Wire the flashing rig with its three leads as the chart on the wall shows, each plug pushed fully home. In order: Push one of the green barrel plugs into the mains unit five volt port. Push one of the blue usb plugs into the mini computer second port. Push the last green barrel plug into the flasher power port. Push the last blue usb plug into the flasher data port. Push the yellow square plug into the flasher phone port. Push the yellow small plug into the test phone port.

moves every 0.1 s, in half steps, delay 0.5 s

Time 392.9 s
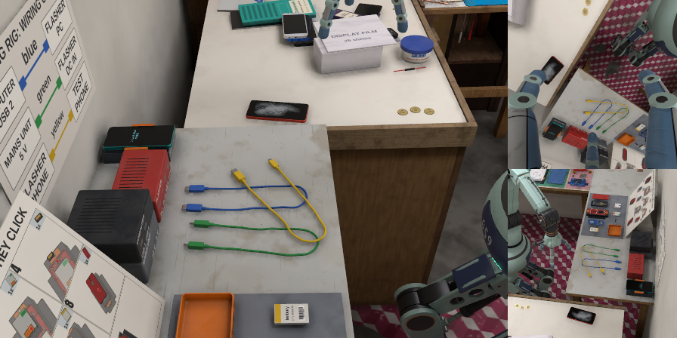C542 R543613476500600500506500400142t500418647i571541647m429541647e600530415

hold
R500504500
R500512500e500512500
R500524500e498526499
R502536501e498538499
R500544500e497540498
R498554499e496542500
R498548499e494540499
R500542500e495540497
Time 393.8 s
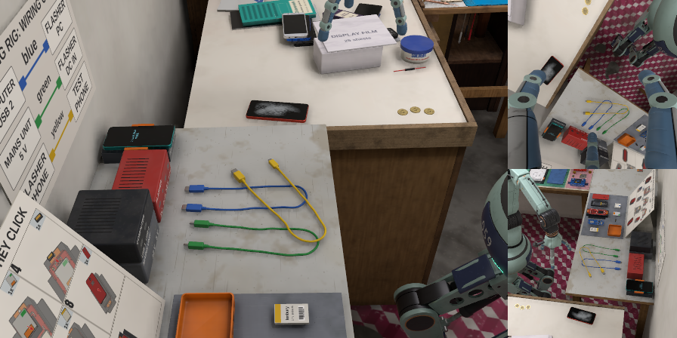C542 R543615476500600500506500400142t500418647i571541647m429541647e600530415

R500540500e495540497
R500542500e493542496
R500540500e493542496
R500540500e493544496
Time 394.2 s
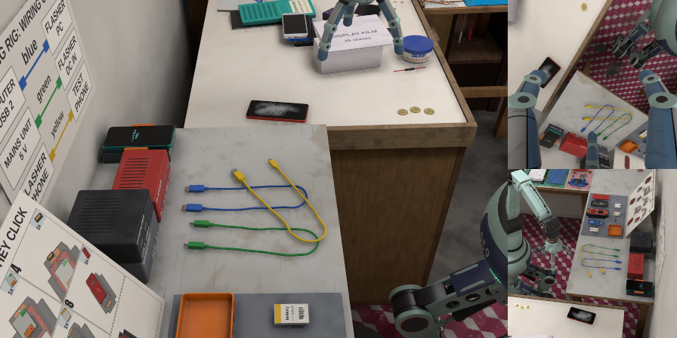C542 R543625476500600500506500400142t500418647i571541647m429541647e599539415

R498540499e491544495
R500540500e491544495
R500540500e493544493
R500538500e491544492
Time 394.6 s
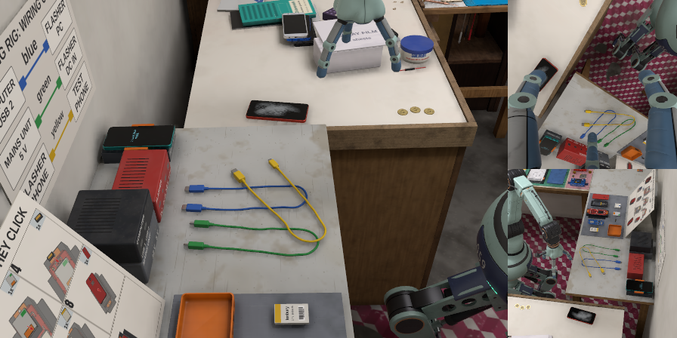C542 R543634476500600500506500400142t500418647i571541647m429541647e598548415

R500540500e491544492
R500538500e491544492
R502536501e491542492
R502530501e494540491
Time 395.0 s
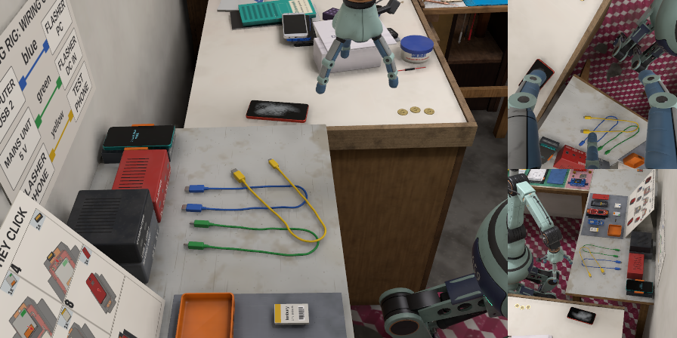C542 R543643476500600500506500400142t500418647i571541647m429541647e597557413

R502520501e495532492
Re499516495
hold
hold
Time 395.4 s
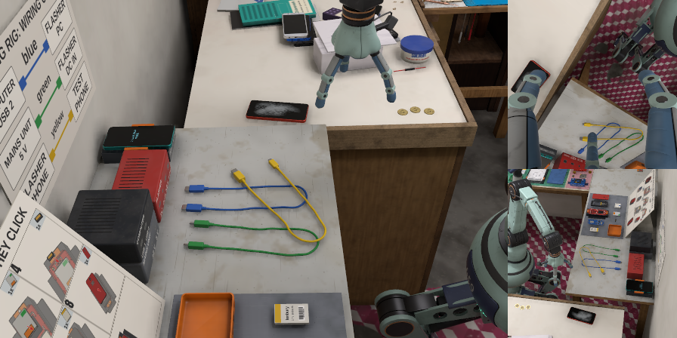C542 R543652476500600500506500400142t500418647i571541647m429541647e595567411

hold
hold
hold
hold
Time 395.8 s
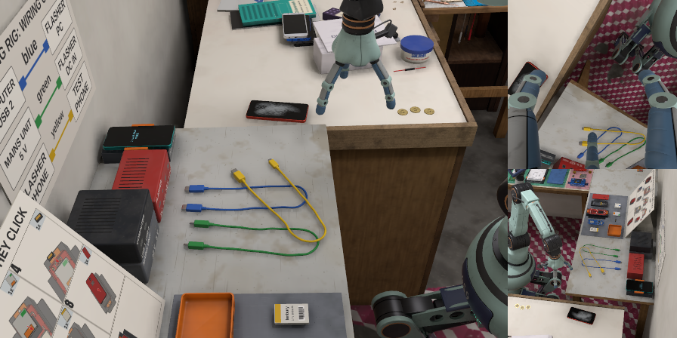C542 R543655476500600500506500400142t500418647i571541647m429541647e594574410

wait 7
R487502487499514497500t500505500i495497500m505497500
R474506473496530495500t500512500i490494500m510494500
R459508459494544494500t500511500i490494500m510494500
R452510452493552493500t500509499i491495499m509495499
R444510445491560492500t500506500i491495500m509495500
R440512440490566494500t500505500i490495500m510495500
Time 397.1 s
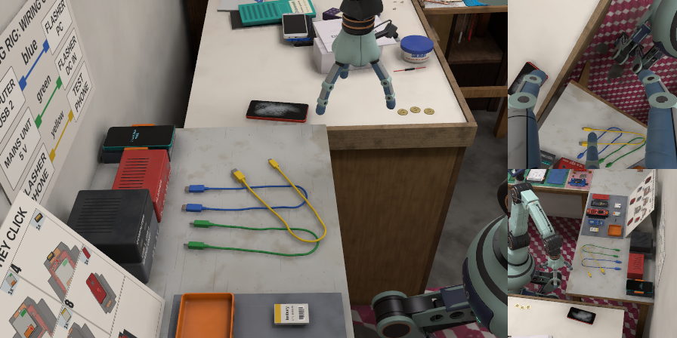C542 R543655476500600500506500400142t500418647i571541647m429541647e594573410

R439512439489568495500t500506500i490494500m510494500
R441514439486570496500t500507500i490494500m510494500
R440512440485568498500t500508500i490494500m510494500
R440512440486568501500t500508500i490494498m510494498
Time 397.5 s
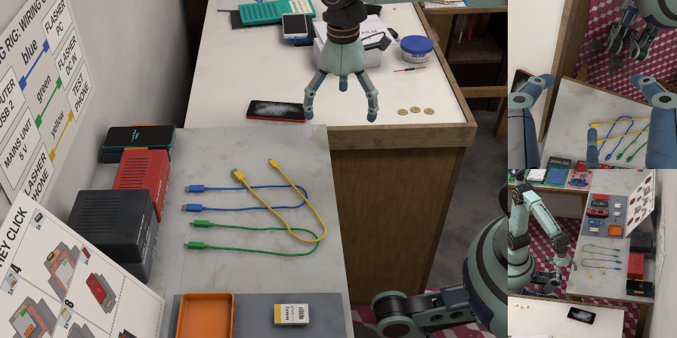C542 R535656468504600496476497403121t500431647i559534647m441534647e592574412

R441512439487570502500t500508500i490494494m510494494
R441514439486570503500t500509500i490494490m510494490
R441514439485568505500t500509500i489494488m511494488
R441514439486570508500t500511495i490494492m510494492
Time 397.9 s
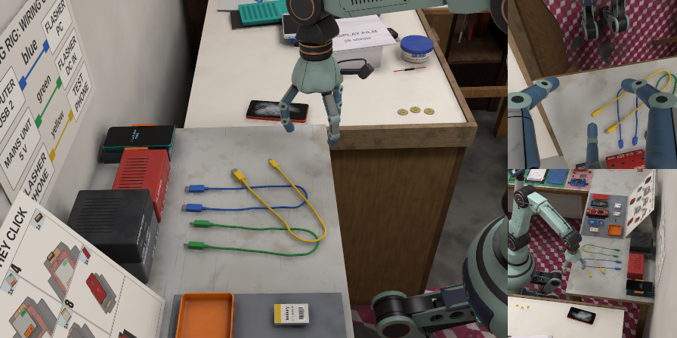C542 R523659454505599486431493428097t500439647i547527647m453527647e587575415

R441512439488570509500t500512491i490495496m510495496
R444512438489568510500t500512488i491495499m509495499
R442514437491570511500t500512490i489494499m511494499
R442512437492570514500t500509495i495497500m505497500
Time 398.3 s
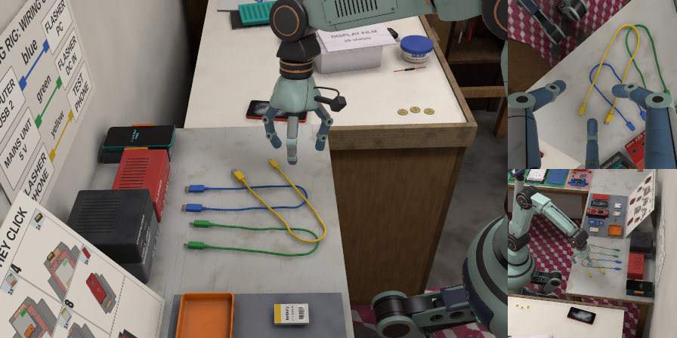C542 R509662441495597477405489472070t500449647i534519641m466519641e585576415

R445512441492566514500t500507498i495497499m505497499
R447512442494564513500t500505500
R452512445497558512500t500504500i498499500m502499500
R455512447497552512500t500508500
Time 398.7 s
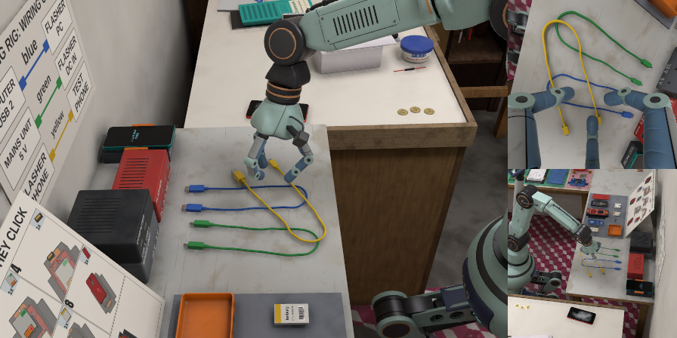C542 R496665427478594476404484524041t500465638i522513633m478513633e586576413

R458512453498546511500t500506500
R464514459498540511500t500506500
R475526468499530509500t500501499i497498498m503498498
R487534483500518504500i499500500m500499500
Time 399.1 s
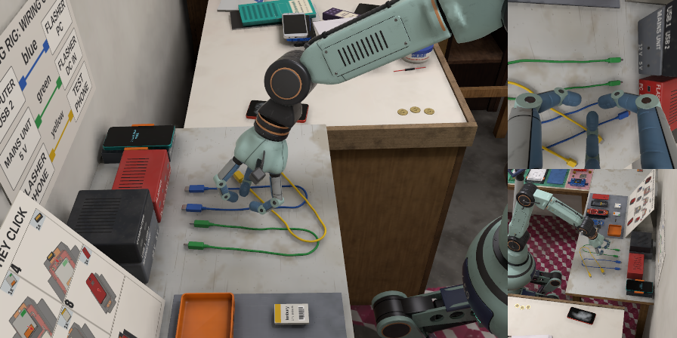C542 R484668414461591487430479568024t500475633i515509632m485509632e586576411

R494524494t500501500i501500500m499500500
Rm499501501
R500500500
hold
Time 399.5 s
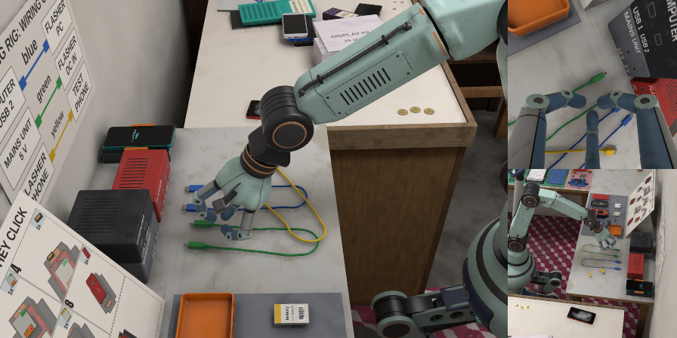C542 R475671404452588502460476588018t500482633i514508633m486508633e582577409

hold
R488520500
R477538500
R476538502
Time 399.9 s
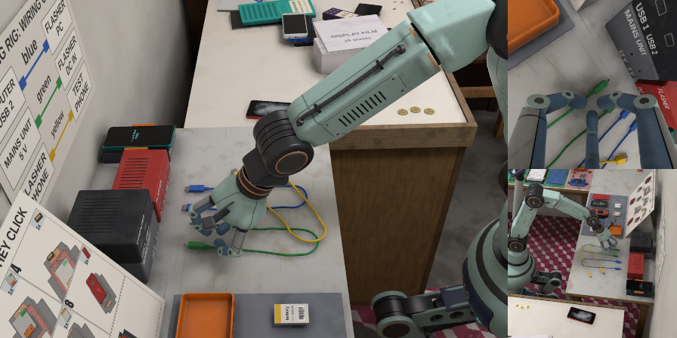C542 R473675402451587506467475591016t500484632i514508632m486508632e578579408

R485526502
R493512500
Rt500504501i496498500m503497501
hold
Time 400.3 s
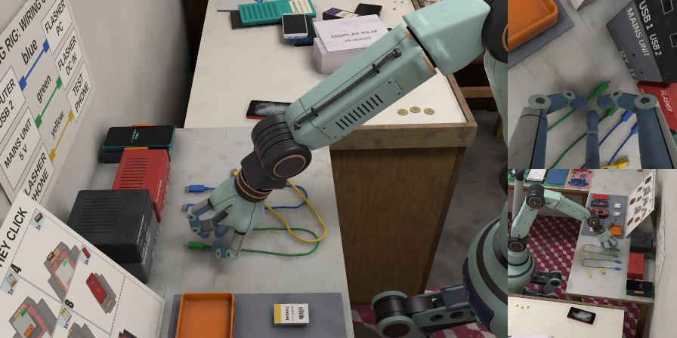C542 R471678402451587506467475591016t500484633i514508632m486508633e577580408

Rt500504501m503497501
Rt500504500i496498501m504497500
Rt500505500m504497500
Rt500499500i501500501m504497500
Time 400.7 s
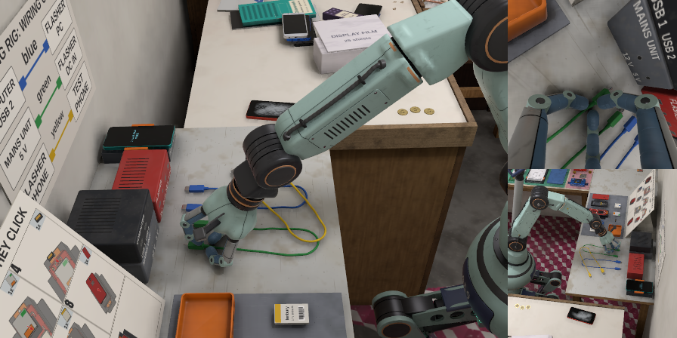C542 R468681402451587506467475591015t500485632i514508632m488508632e572582407

Rt500503498i497498499m503497497
Rt500504497i495497498m505496496
R500508500
R500490500
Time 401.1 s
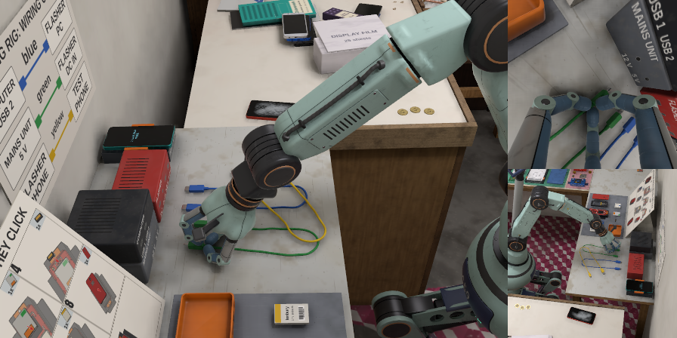C542 R468681402450586506467475591007t500490633i512507632m492506633e572582407

R500470500m505496496
R500458500
R502462501t500505497i497498499m506495495
R500476500i497498499
Rt500506496i497498498m507494494
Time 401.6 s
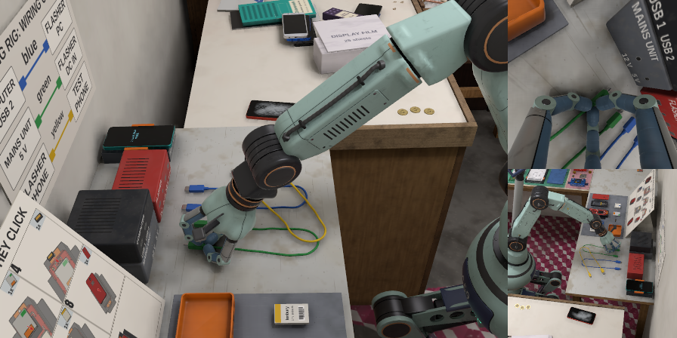C542 R468681402450587506467475591005t500491633i512507631m493505633e572582407

Rt500507496i496498498m508493493
R500500500i496498497m509493492
Rt500508495i495497497m510492492
hold
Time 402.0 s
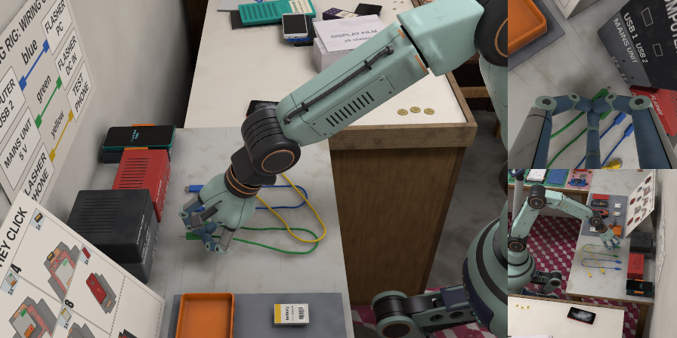C542 R468674402451587506467475591002t500491633i508504630m493506633e575581407

R499500502501500503500i495497496
R496502514502502513500
R492502525501502522500
R481506519500500516500
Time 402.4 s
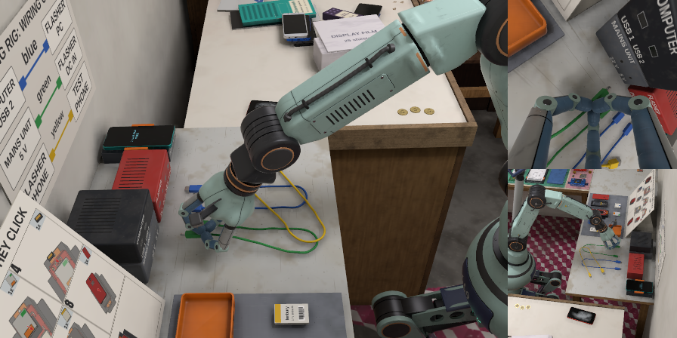C542 R468673402451587506467475591001t500492633i507504630m493506633e575580408

R469512509500500507500
R463514503
R468510502
R481506500
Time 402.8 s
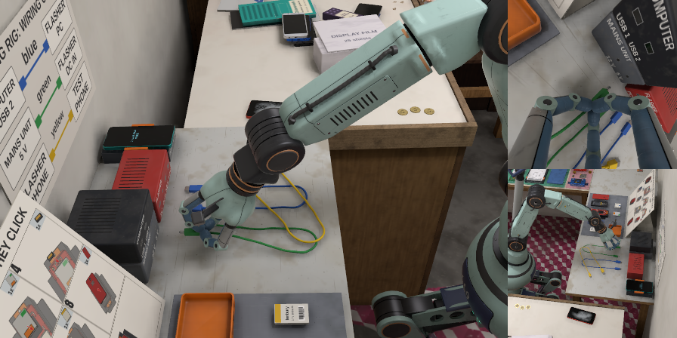C542 R467673404445583507470473591000t500492633i507504630m493506634e576580408

hold
R500500500
hold
hold
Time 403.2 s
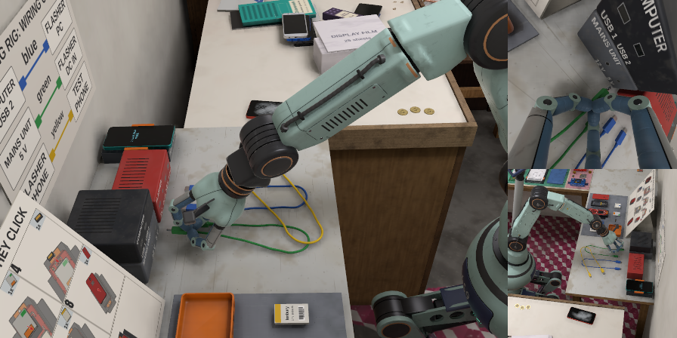C542 R460676406441581507471471591000t500492633i507504630m493506634e573582408

hold
hold
R497498505499498497500
R494496510500498496500
R493496512501496494500
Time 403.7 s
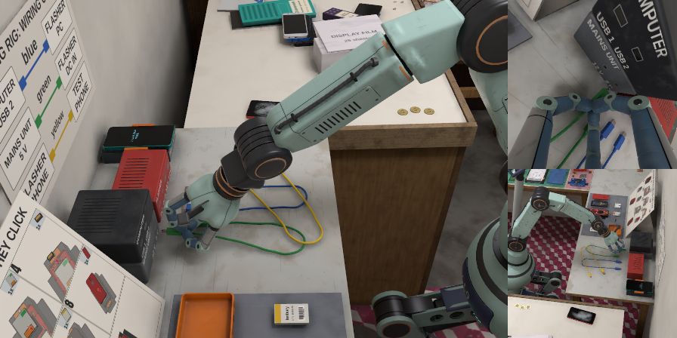C542 R459676406441580507471471591000t500492633i507504630m493506634e571583408

R495496511500496493500
R496498507
hold
R500500500
hold
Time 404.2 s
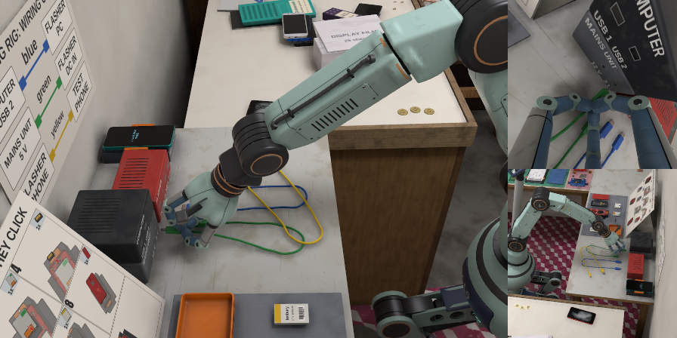C542 R458676407442581506470472591000t500492633i507504630m493506634e570583408

hold
hold
hold
R496500500501500498500
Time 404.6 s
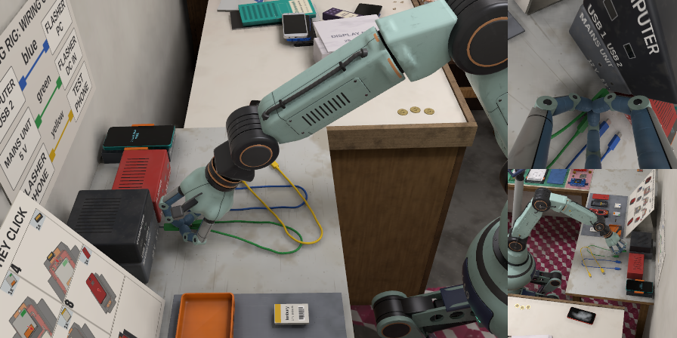C542 R457675408445583505467473590000t500492633i507504630m493506634e569584409

R493500500500500496500
R493502500
R493502500
R493500500
R493500500
R490500501501500503500
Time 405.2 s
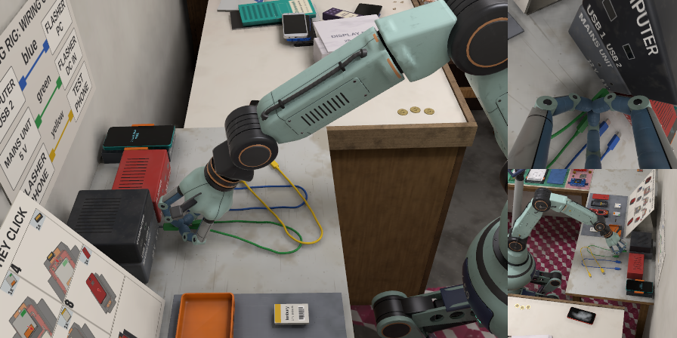C542 R457675409446584505467473590000t500492633i507504630m493506634e569584409

R488500500500500507500
R488500500501500510500t500509494i493496495m512491490
R486500501500500512500t500510493i492496494m513490489
R481498500500500512500t500511492i491495493m514490487
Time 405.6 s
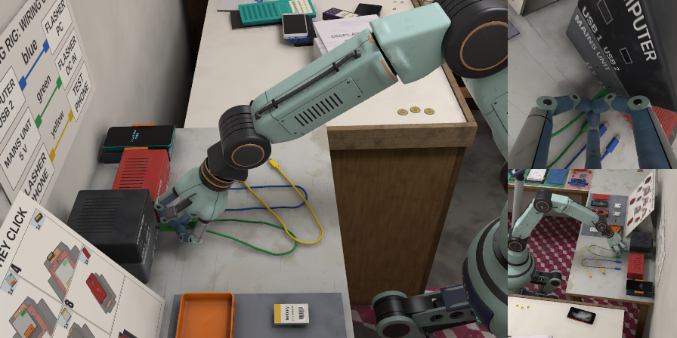C542 R456675409446584505467473590000t500492633i507504630m493506634e567585409

R481500500501500510500
R486500501
R486500501
hold
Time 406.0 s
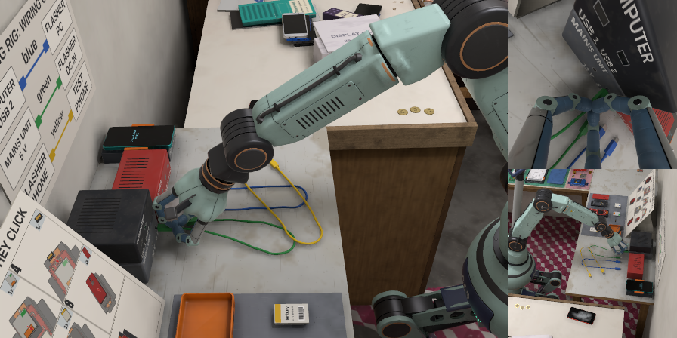C542 R454675409442582506468471590000t500492633i506503630m493506633e567585409

hold
hold
R491500499t500516488i486492487m520487480
R496500500t500518486i483491484m523485477
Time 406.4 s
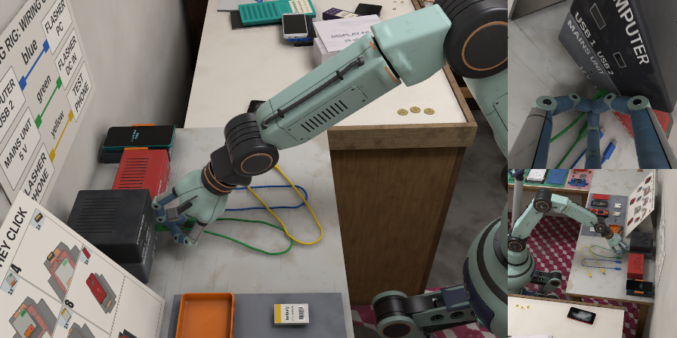C542 R453675409439579506469469590000t500492632i506503630m493506633e567585408

R497500501t500513490i488493489m517488483
Rt500504496i497498498m506495493
Rt500496500i504503503m497500499
Rt500495500i505503503m496501499
Rm495501500
Ri505503503
Ri505504503m499500500
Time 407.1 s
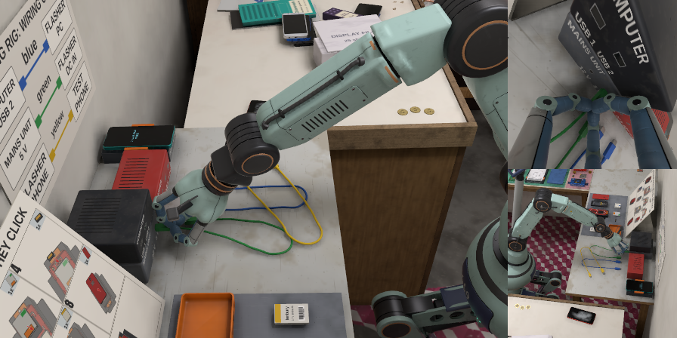C542 R453675409438578506470469590000t500492633i506503630m493506633e567585408

R501500498t500501500i505504504
R511488497i506504504
R523472497i506503504
R539458498i501500501
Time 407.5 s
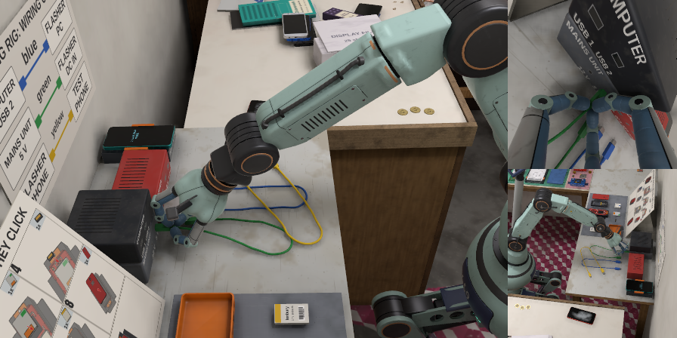C542 R453675409438578506470469590007t500487633i508504630m489506632e567585409

R549456504501500498500t500493500i504502499m495503500
R544466536507498488500t500481500i513508498m485509500
R533482569515496479500t500479506i523513512m475515513
R517498583517496475500t500476513
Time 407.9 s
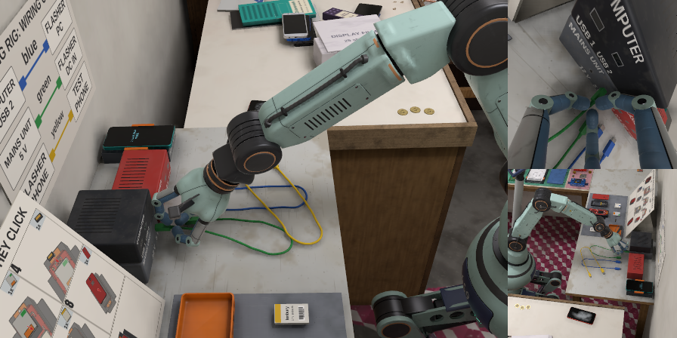C542 R455673409438578506470469590011t500488633i513508633m488506632e568584408

R507506581516496474500t500483512i515508510m485509510
R500508566512498480500
R498508546510498487500
R493522524507500493500
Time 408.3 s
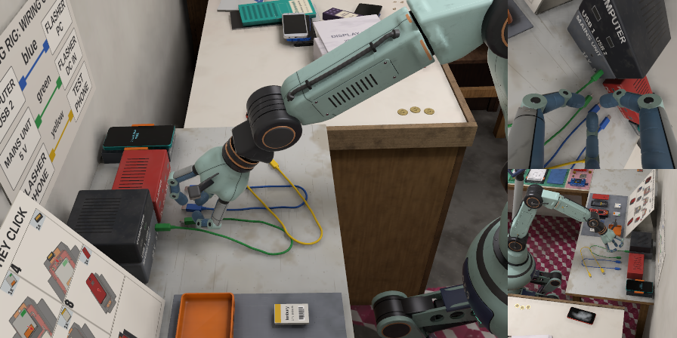C542 R464665414442581508467467589032t500475633i521512633m480511633e578579409

R486536508t500499500
R487540502
R493534500
R497518493
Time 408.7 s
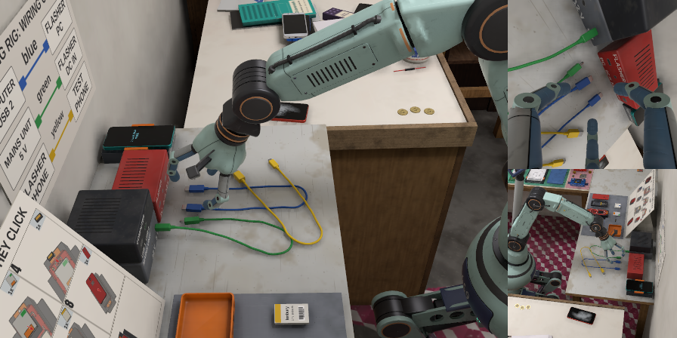C542 R466667429455588515459464584074t500455647i539522646m461523646e575581411

R498506487
R498504485
R499504483
Rt500495500
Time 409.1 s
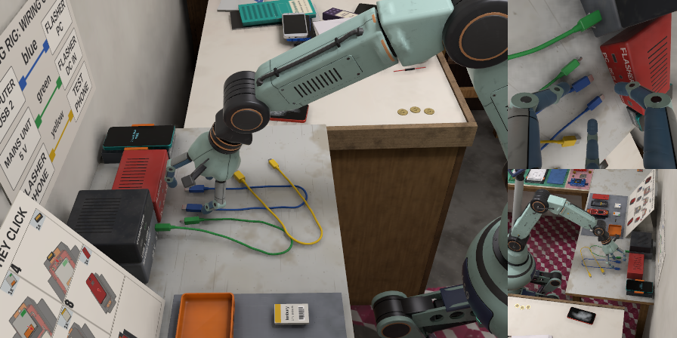C542 R463674431457589517458464583075t500454647i540522646m461523646e569583412

hold
R500502512t500494501
R502502524t500494501
R504504533t500495501
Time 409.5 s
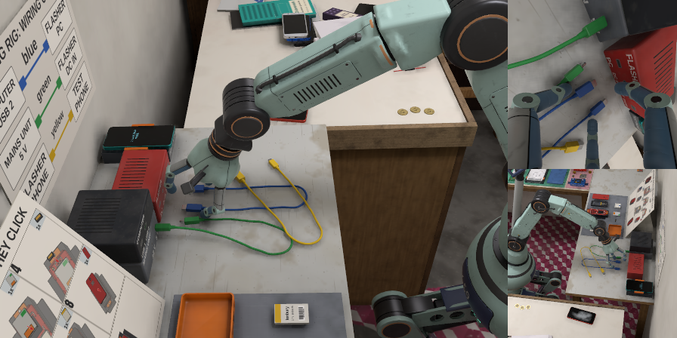C542 R463675429457589517459464583073t500457646i540522646m461523646e568584412

R502506532
R501506522
R499504509t500499500
R503490499502498501500t500500501
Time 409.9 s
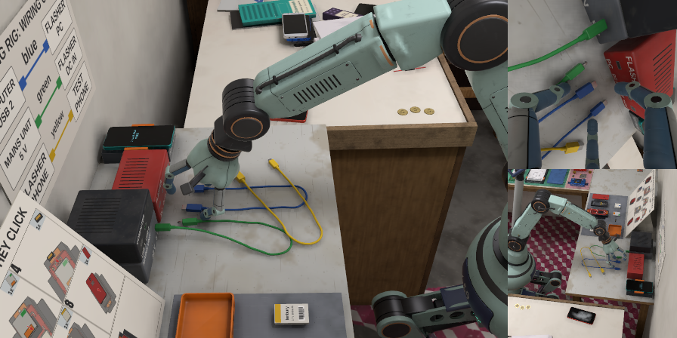C542 R463675429457589517459464584075t500454646i540522646m461523646e568584412

R507476493499496502500t500505499i495497495m507496493
R517488487489492507500t500512492i490494488m512493486
R525512482480486514500t500512491i488494488m511493488
R525524485480486514500t500512488i490495491m509494493
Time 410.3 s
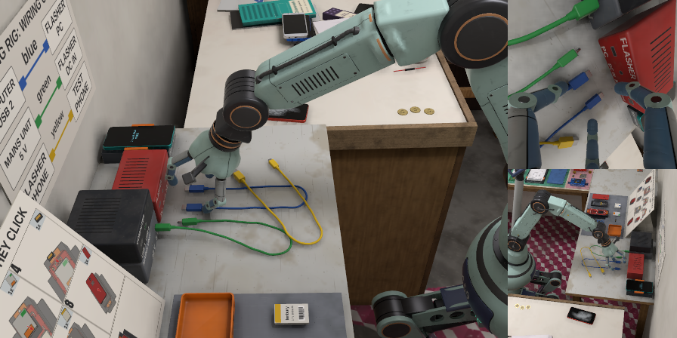C542 R463674434457589516459464584077t500451647i540522646m461523646e568584413

R521522489482490510500t500511492i490495496m509495498
R510512495490494505500i491495499m511494500
R503504499i490494500m510495500
Rt500503500i496497500m505497500
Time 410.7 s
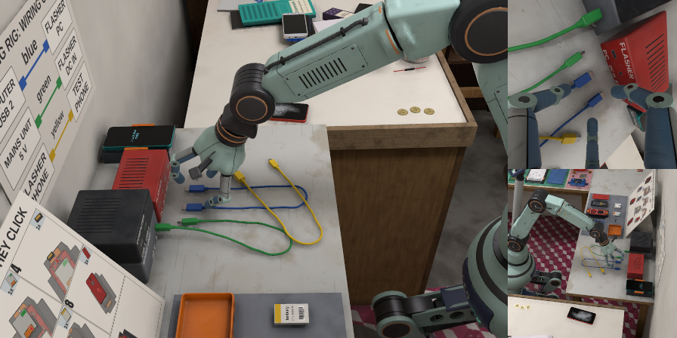C542 R466673432453588509456468584058t500460642i532518638m471517636e572582413

Rt500506500i495497500m503498500
Rt500506500m501499500
Rt500505500
Rt500505500
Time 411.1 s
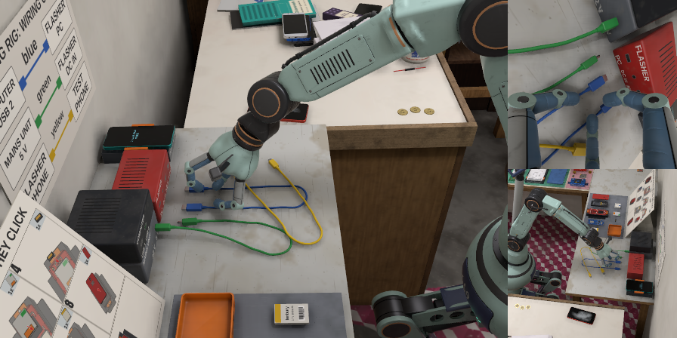C542 R469676429447585497452473584032t500472633i520512633m481511633e575580414

Rt500505500
R501500498500498500500t500501499i497498498m503498498
R499504495500484500500t500500499i500500499m501500500
R495508492500468500500t500501500i501500500
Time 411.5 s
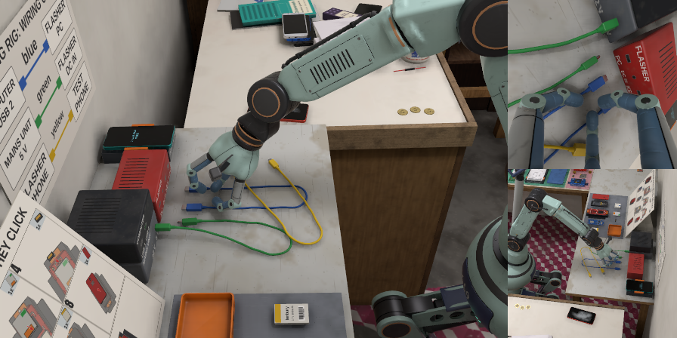C542 R469676429447585497452474584021t500478633i515508633m485508633e575580414

R494510491500458500500
R493512489500456500500m499500500
R491514488499462502500t500501500m499500500
R492516490498472499500
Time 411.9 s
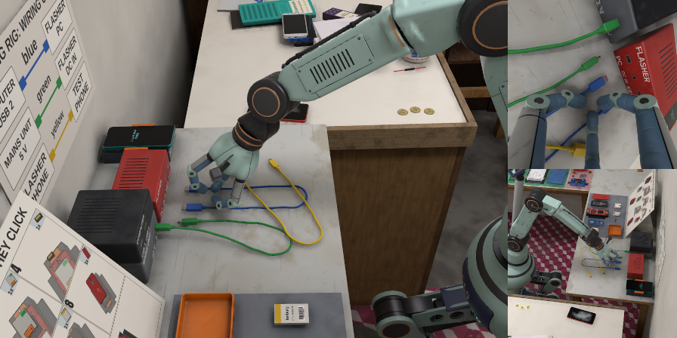C542 R469676429448585496450473582016t500482632i513507632m487507632e575580414

R493516493500484500500
R493516493500496500500
R493510496500512500500
R494508499500524500500
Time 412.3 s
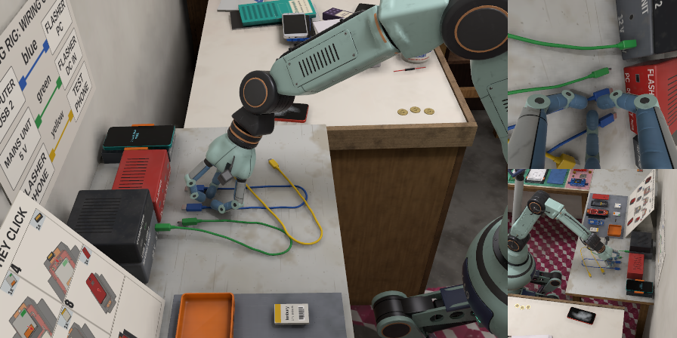C542 R468678426451585480428473564016t500483633i514508632m486508633e571583416

R496508500500532500500t500499501
R497508501500534500500
R496508500499530502500t500498502
R496508500499522502500t500503501i496498500m503497500
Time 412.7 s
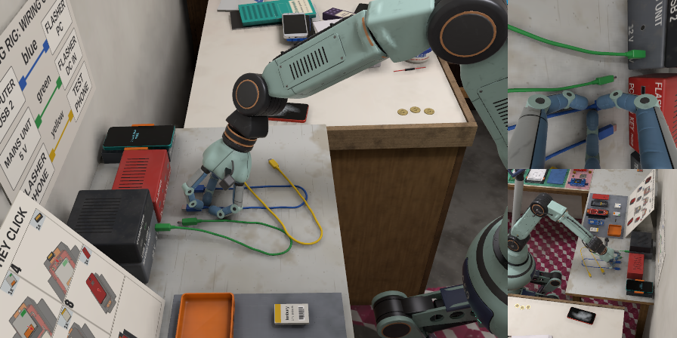C542 R466681424453585476423474557015t500485632i514508632m487508632e567585418

R497510501500512500500t500504501
R498510499502506501500i496498500m503496500
R498510499t500504500i496498500m503496500
Rt500504500i496498500m503496500
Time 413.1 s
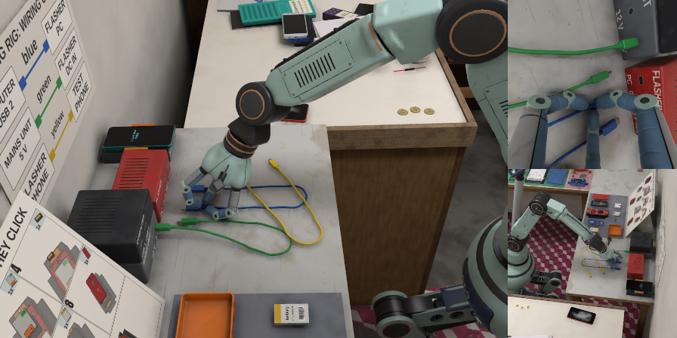C542 R466681425449585487437474573015t500485632i514508632m487509632e569584416

Rt500499501i499500500m503497501
Rt500502499i496498498m502498498
Rt500504497i493497496m505496496
R497506501t500505497i493496496m506496495
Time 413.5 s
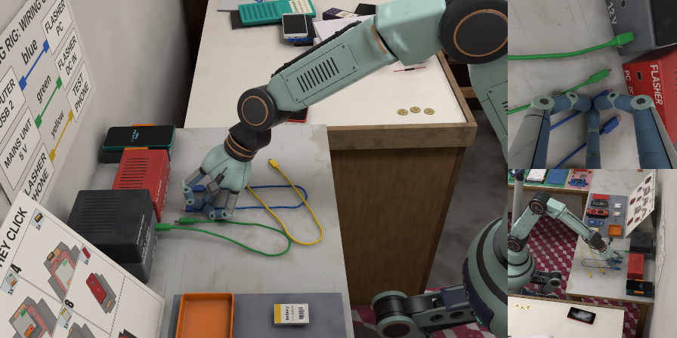C542 R465681425448585490442474577007t500489632i510506633m491507632e569584415

R497488501t500505497i493496496
R497468501t500506497m507495495
R498456499t500506496i495497496m508494493
R500462500t500507496i494496496m509494493
R499478502t500507495i493496495m510493492
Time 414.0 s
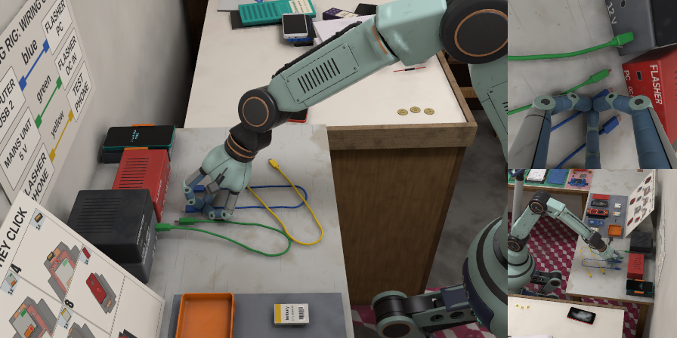C542 R465681425448585491443473578002t500490632i507504631m493505633e570583415

R500492500
hold
hold
R503486483499502502500
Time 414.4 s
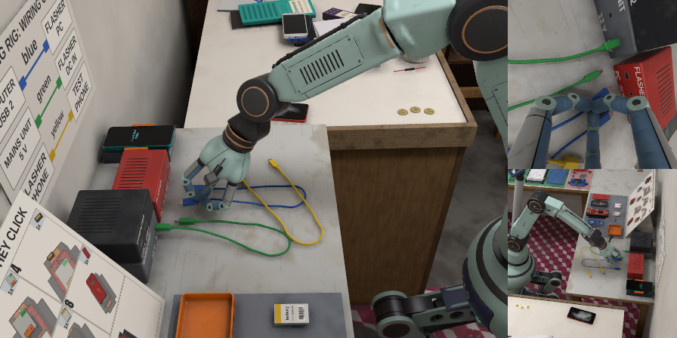C542 R465675425448585491443473578001t500491632i506503631m492506633e572582414

R506468464499506506500
R510458445499510509500
R512458435499512509500
R510464429501512510500
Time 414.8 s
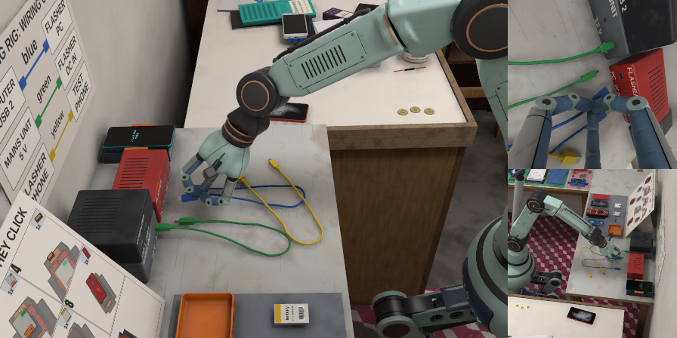C542 R465673425448585491443473578000t500491632i506503631m492506633e573581414

R509470428501512510500
R502480431499510509500
R493492442500510507500
R479502457499508506500
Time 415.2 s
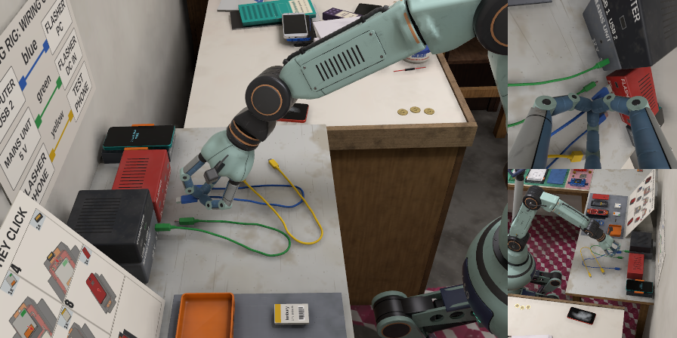C542 R467666417444582494449471581000t500491632i506503631m493506633e578579412

R469508474500504504500
R466512491
R468510499
R481506500
